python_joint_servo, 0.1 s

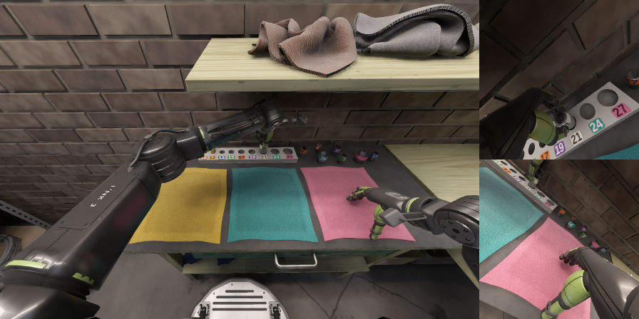R joints -24 51 36 144 56 -88 24, 314 -355 836, 0 0 -100, 100 0 0, 96, tips 15 -12 123, 21 106 124, 4 106 125, -13 107 122, -28 104 102. L joints 83 -5 -80 61 45 -80 65, 602 -98 861, 1 1 -100, -100 1 -1, 22, tips 15 -27 125, 24 -66 126, 6 -64 125, -10 -43 56, -22 -42 51. Torso joints 307. Base. Head 0 45. Camera 103 -3 1278, 71 0 -71, 0 -100 0
right.servo_j([-0.411, 0.892, 0.636, 2.512, 0.973, -1.543, 0.421])
right.gripper.move(0.096)
right.move_thumb(0.015, -0.012, 0.123)
right.move_index(0.021, 0.106, 0.124)
right.move_middle(0.004, 0.106, 0.125)
right.move_ring(-0.013, 0.107, 0.122)
right.move_little(-0.028, 0.104, 0.102)
left.servo_j([1.456, -0.084, -1.403, 1.064, 0.787, -1.390, 1.142])
left.gripper.move(0.022)
left.move_thumb(0.015, -0.027, 0.125)
left.move_index(0.024, -0.066, 0.126)
left.move_middle(0.006, -0.064, 0.125)
left.move_ring(-0.010, -0.043, 0.056)
left.move_little(-0.022, -0.042, 0.051)
torso.move(0.307)
base.move(0.000, 0.000, 0.000)
head.move(-0.001, 0.786)

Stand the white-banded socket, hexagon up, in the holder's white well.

right.servo_j([-0.410, 0.893, 0.638, 2.512, 0.977, -1.545, 0.422])
left.servo_j([1.480, -0.080, -1.449, 1.063, 0.829, -1.368, 1.161])
left.gripper.move(0.008)
left.move_thumb(0.017, -0.046, 0.120)
left.move_index(0.022, -0.055, 0.123)
left.move_middle(0.006, -0.057, 0.122)
left.move_ring(-0.011, -0.043, 0.056)
left.move_little(-0.021, -0.042, 0.051)
torso.move(0.306)
head.move(-0.003, 0.785)
